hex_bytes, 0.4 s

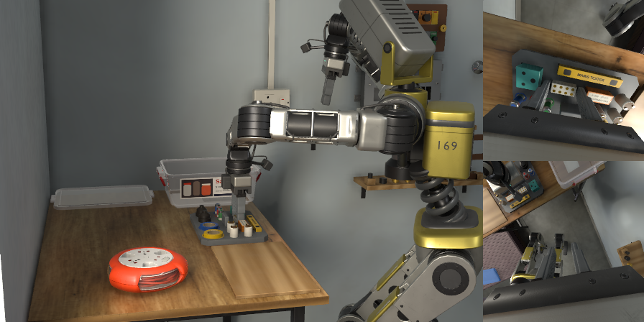R 240 272 1941, -17 99 0, 2 1 100, 30. L -4 564 1783, 0 100 0, 21 0 -98, 52. Base. Camera 594, 0 23 97, 100 -1 0

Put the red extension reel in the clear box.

800800800800800800BA76F593F5377E87C378F865800800800
